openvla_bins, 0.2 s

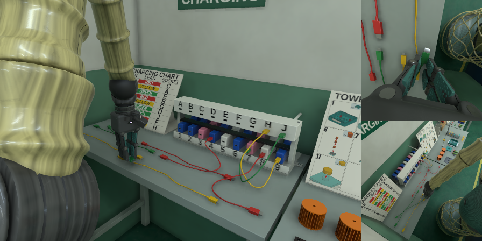R -180 109 837, -2 94 35, -74 22 -64, 15. Base. Camera 435, 2 -94 -34

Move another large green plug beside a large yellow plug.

127 139 131 128 128 128 16 128 128 128
